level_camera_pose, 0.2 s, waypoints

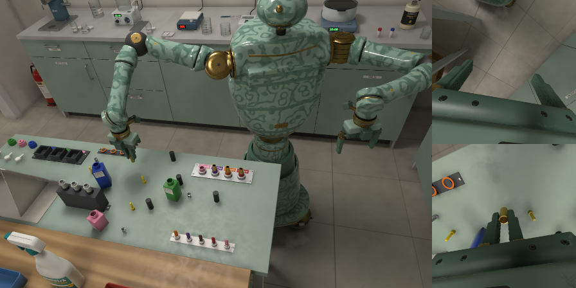R -428 858 856, -1 100 1, 94 1 -34, 15. L 428 819 785, 0 100 0, 99 0 12, 110. Base. Camera 952, -7 69 72, 100 9 0
R393715464499600501594501466015 L607705446500600500599500512110 B500500500

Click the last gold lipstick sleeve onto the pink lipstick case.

R408713462500600501595500469007
